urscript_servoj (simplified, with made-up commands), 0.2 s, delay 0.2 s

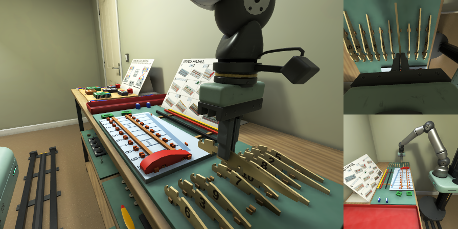R joints 26 27 -3 98 2 54 58, 499 -255 99, 0 0 -100, -100 -3 0, 3. Torso joints 489. Camera 265 -420 250, 54 78 -30, 82 -57 1
servoj([0.4607, 0.4791, -0.0600, 1.7089, 0.0337, 0.9494, 1.0049])
rq_move(248)
set_torso([0.489])

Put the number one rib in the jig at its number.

servoj([0.3427, 0.3368, 0.0318, 1.8676, -0.0077, 0.9369, 0.8977])
rq_move(255)
